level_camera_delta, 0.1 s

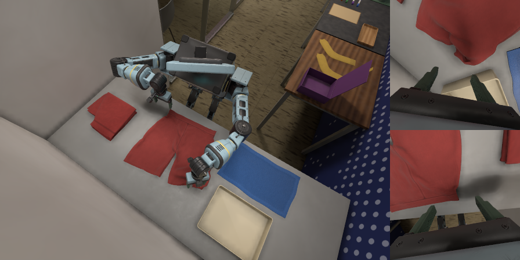R -164 939 622, 0 100 1, -90 -1 44, 93. L 44 995 142, -3 97 -23, 97 8 22, 77. Base. Camera 1907, 3 90 43, 100 -4 0

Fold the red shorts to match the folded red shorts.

R500500500 L494507491496517499500 B500500500
